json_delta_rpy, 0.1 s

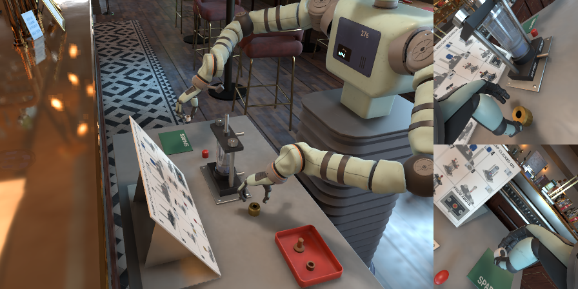R 553 -204 159, 1 0 -100, 100 3 1, 13, tips 13 26 104, 21 52 105, 5 52 105. L 441 158 58, 0 0 -100, -86 50 0, 47, tips 13 -9 104, 20 -69 105, 5 -69 106. Base. Camera 783 818 750, -26 -78 -56, -95 31 1

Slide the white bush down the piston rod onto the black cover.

{"right": {"position": {"x": -6.8, "y": 17.5, "z": 13.8}, "rotation": {"roll": -0.1, "pitch": 0.2, "yaw": 1.5}, "grip": 0.00}}
